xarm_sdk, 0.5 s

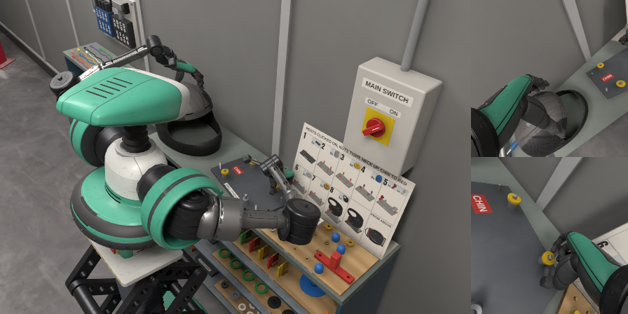R 559 -33 31, 0 0 -100, 94 34 0, 21, tips 17 22 106, 17 71 107, 6 44 68, -10 42 59, -22 41 54. L 464 379 311, -1 1 -100, -99 16 1, 96, tips 15 12 123, 21 -106 124, 4 -106 125, -13 -107 122, -28 -104 102. Base. Camera -300 -809 1095, 50 60 -62, 76 -65 0
right.set_servo_cartesian([559.1, -32.6, 31.3, 180.0, -0.2, 110.0])
right.set_gripper_position(184)
right.move_thumb(16.5, 21.8, 106.3)
right.move_index(17.0, 71.4, 107.3)
right.move_middle(6.5, 43.9, 67.7)
right.move_ring(-10.0, 42.4, 58.8)
right.move_little(-21.8, 40.8, 53.5)
left.set_servo_cartesian([464.3, 378.8, 310.7, 179.5, 0.3, -99.3])
left.set_gripper_position(850)
left.move_thumb(15.1, 12.0, 123.1)
left.move_index(21.1, -105.7, 124.2)
left.move_middle(4.0, -106.2, 125.3)
left.move_ring(-12.5, -106.9, 121.6)
left.move_little(-28.1, -104.4, 102.2)
base.move(0.0, 0.0, 0.0)

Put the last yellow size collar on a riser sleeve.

right.set_servo_cartesian([549.4, -43.7, 53.5, 180.0, -0.2, 107.7])
right.set_gripper_position(195)
right.move_thumb(16.2, 21.3, 106.3)
right.move_index(16.7, 71.8, 107.3)
right.move_middle(6.5, 43.9, 73.7)
right.move_ring(-9.9, 39.7, 64.3)
right.move_little(-21.9, 40.3, 57.8)
left.set_servo_cartesian([464.2, 378.8, 310.9, 179.5, 0.3, -99.3])
base.move(-0.1, 0.0, 0.0)
